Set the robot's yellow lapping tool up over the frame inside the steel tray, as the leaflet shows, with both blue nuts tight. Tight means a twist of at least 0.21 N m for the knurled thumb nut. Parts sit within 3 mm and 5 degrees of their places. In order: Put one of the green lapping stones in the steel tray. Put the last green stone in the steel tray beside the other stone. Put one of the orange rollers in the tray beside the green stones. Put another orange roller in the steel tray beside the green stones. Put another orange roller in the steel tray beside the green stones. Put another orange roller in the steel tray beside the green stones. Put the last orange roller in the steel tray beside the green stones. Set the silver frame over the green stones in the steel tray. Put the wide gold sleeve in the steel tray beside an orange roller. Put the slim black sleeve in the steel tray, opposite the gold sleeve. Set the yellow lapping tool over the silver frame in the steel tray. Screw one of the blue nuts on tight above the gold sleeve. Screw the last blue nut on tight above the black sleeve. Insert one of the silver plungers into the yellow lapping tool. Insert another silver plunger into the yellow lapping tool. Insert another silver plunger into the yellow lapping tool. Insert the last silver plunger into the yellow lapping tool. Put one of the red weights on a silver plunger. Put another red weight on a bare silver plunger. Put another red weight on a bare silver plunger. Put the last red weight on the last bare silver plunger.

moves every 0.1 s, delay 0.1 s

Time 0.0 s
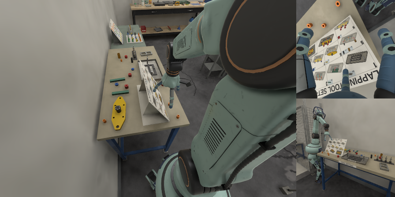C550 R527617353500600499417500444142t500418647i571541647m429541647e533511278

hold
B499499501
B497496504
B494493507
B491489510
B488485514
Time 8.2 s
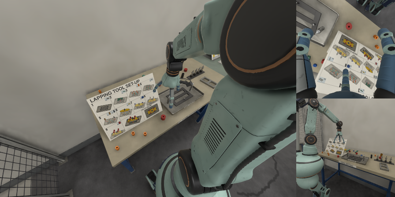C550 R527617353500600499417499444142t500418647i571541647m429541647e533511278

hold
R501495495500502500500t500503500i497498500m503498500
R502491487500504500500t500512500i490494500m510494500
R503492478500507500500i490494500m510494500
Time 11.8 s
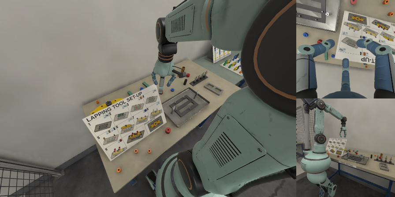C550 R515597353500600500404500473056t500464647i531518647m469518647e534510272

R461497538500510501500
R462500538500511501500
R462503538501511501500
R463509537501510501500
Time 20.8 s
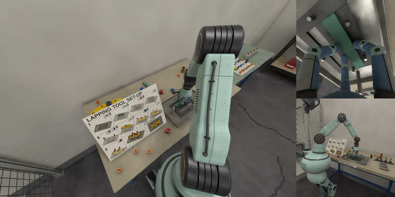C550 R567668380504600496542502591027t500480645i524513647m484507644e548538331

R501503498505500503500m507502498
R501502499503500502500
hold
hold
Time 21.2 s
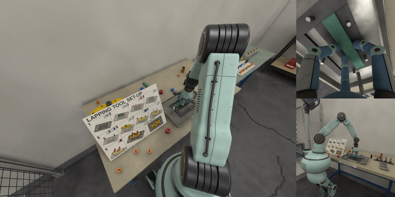C550 R568669380500600502542498591027t500480645i524513647m484507644e549537329

R500501500t500504499i490493496m505501499
Rt500501500i496498499m502500500
Rt500499500i501501500m499501500
Rt500497500i503502500m497502500
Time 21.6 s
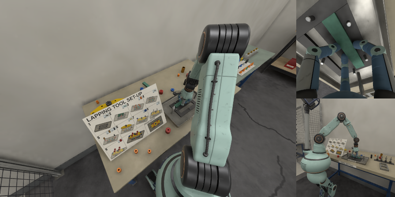C550 R568669380499600502542498591028t500480646i524513647m483507645e550537329

Rt500495500i505503500m496503500
Rt500488500i508505499m488509501
Rt500487501i508505500m489509502
Rt500487501i506505500m492507502
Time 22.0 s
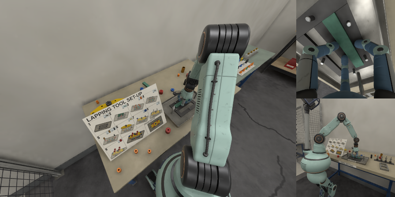C550 R568669380499600502542498591043t500472645i529516647m477512645e550537329

Rt500490501i499500500
hold
Rt500501500i496498499m503499499
Rt500508499i493496498m507496498
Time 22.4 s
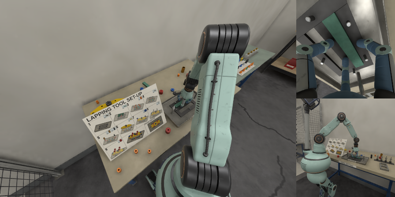C550 R568669380500600502542498591055t500462646i531518647m472516646e550537329

Rt500512498i490494497m511494496
hold
R500500500t500498502i503502502m494504502
Rt500494502i506504502m490506503
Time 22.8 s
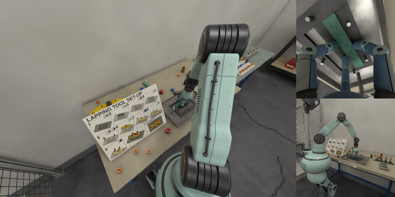C550 R568670380500600502542498591036t500473644i524514645m480511644e550537329

Ri507504502m488508503
Rt500495501i503502501m495503501
Rm499501500
R500499500t500494501i501501500m499501500
R500492499t500494501
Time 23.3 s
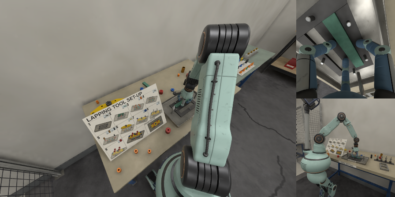C550 R568669380500600502542498591052t500468646i530517647m470517647e550537329

R500482499500502500500t500496500
R494474503500507500500t500500499
R487472509500512500500t500502500
R478478516500515500500
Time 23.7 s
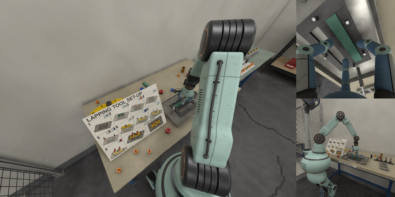C550 R567662380500600502547498588057t500462647i531518647m469518647e548533325

R471484521500517500500t500501500
R469491522500518501500
R469495522500518501500
R470498521500517501500
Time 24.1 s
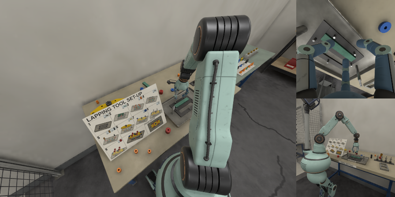C550 R555655388500600502567498574056t500464647i531518647m469518647e542532325

R470500521500517501500
R471500520500517500500
R472500520500518500500
R472500520500518501500
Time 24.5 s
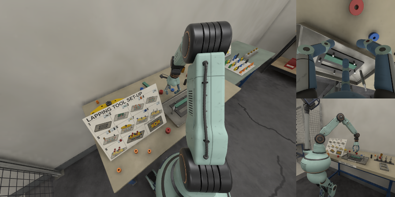C550 R542654398501600501584498554056t500464646i531518647m469518647e536536329

R472500520500517501500
R472500520500517501500
R472500520500518501500
R472500520500518501500
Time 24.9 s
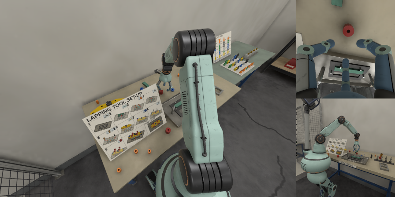C550 R530654407501600501596499529056t500464646i531518647m469518647e531542334

R471500520501517500500
R470500521501517500500
R469501521500518501500
R470503522500517501500
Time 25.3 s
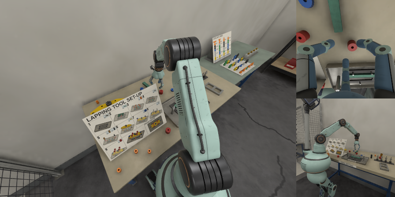C550 R517654416501600501600499502056t500464646i531518647m469518647e526550339

R470505522500517501500
R471509520500516501500
R476512517501513500500
R483516513501511500500
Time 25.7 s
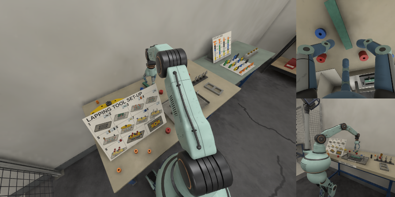C550 R504656425500600500597500476056t500464646i531518647m469518647e520563346

R490517508501508501500
R495511503501505501500
R499503501
R500500500500500500500
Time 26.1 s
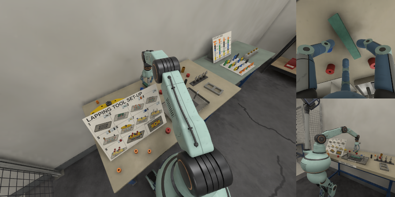C550 R499663429500600500593500464056t500464646i531518647m469518647e517572349

hold
hold
R500507500
R501515499
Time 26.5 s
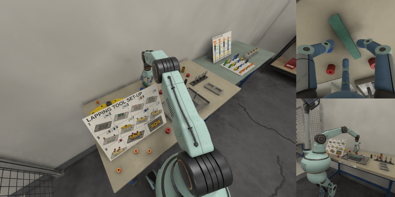C550 R499663429500600500593500464056t500464646i531518647m469518647e517572349

R501519499
R500517500
R500513500
R500510500
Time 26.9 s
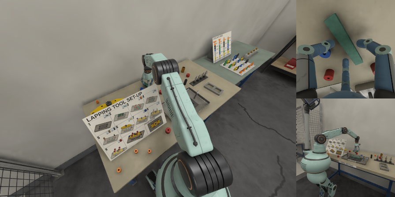C550 R499670429500600500593500464056t500464646i531518647m469518647e517575350

R500506500
hold
hold
Rt500506500i494496500m505497500
Rt500512500i489493500m510494500
